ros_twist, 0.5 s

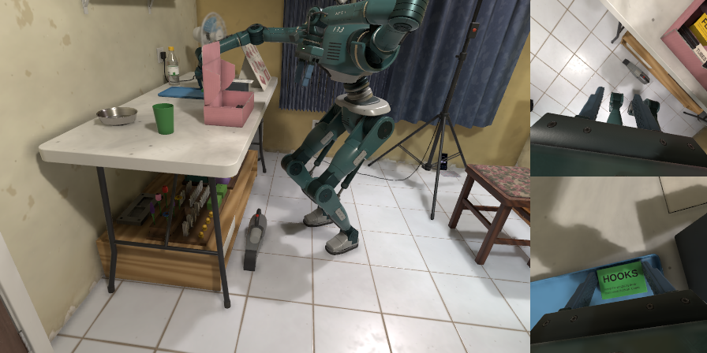R 513 -555 763, -23 -40 -89, -87 50 -1, 79. L 344 198 939, 21 -1 -98, 0 -100 1, 50. Base. Camera 902 1215 1153, -35 -81 -47, -93 37 4

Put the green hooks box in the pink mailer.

right_twist: {linear: {x: 0.000, y: 0.000, z: 0.014}, angular: {x: 0.00, y: 0.00, z: 0.00}}
right_gripper: {position: 0.063}
left_twist: {linear: {x: 0.000, y: 0.000, z: 0.000}, angular: {x: 0.00, y: 0.00, z: 0.00}}
left_gripper: {position: 0.050}
cmd_vel: {linear: {x: 0.000, y: 0.000}, angular: {z: 0.000}}
